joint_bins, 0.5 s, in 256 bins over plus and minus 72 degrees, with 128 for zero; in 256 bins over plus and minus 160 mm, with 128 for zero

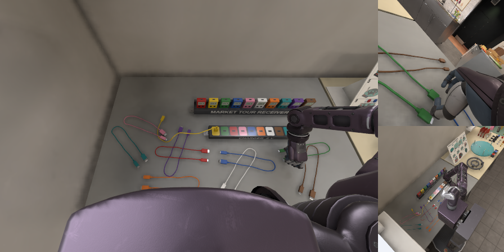R joints 85 64 -139 90 98 -74 -168, 274 -412 822, -2 0 -100, -98 -19 2, 15, tips 14 20 91, 14 59 91, 6 36 62, -8 34 55, -18 33 49. Torso joints 732. Base. Head 0 63. Camera 114 -3 1433, 45 0 -89, 0 -100 0

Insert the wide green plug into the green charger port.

120 125 133 122 128 131 126 49 128 128 128 128 128 128 128 128 128 128 128 128 128 128 128 128 128 128 128 128 128
